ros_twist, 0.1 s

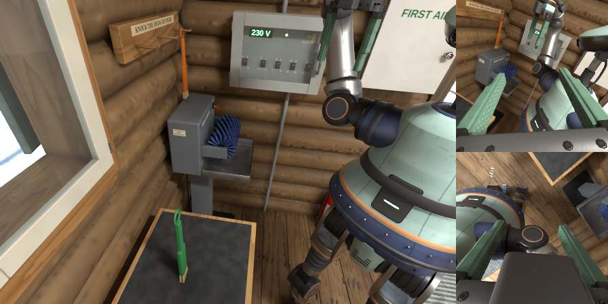R 177 -223 712, 0 0 -100, 0 -100 0, 80. L 336 108 730, -42 -90 -7, -83 35 43, 80. Camera 712 73 837, -51 -64 -58, -81 59 5

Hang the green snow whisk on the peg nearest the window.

right_twist: {linear: {x: 0.000, y: 0.000, z: 0.000}, angular: {x: 0.00, y: 0.00, z: 0.00}}
right_gripper: {position: 0.080}
left_twist: {linear: {x: 0.001, y: -0.001, z: 0.000}, angular: {x: 0.00, y: 0.00, z: 0.00}}
left_gripper: {position: 0.080}
